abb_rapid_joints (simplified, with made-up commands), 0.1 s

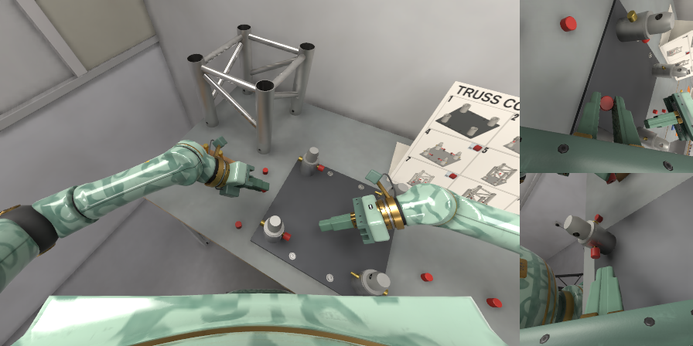R joints 25 72 -55 125 -80 44 -49, 301 -156 85, -2 84 -54, 78 -32 -53, 0. L joints 47 36 -65 115 81 -59 64, 405 -4 88, 11 -74 -66, -27 -66 70, 17. Torso joints 313. Base. Head 0 57. Camera 146 0 555, 54 0 -84, 0 -100 0
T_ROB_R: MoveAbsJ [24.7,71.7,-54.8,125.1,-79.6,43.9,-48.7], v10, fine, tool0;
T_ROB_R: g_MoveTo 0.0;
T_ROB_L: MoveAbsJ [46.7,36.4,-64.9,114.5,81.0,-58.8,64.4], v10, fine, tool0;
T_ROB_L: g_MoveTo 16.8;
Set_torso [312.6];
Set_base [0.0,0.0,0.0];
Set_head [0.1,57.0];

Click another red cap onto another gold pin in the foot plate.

T_ROB_L: MoveAbsJ [45.5,33.1,-65.6,112.5,78.2,-58.0,67.1], v200, fine, tool0;
T_ROB_L: g_MoveTo 0.0;
Set_base [0.0,-0.1,0.0];
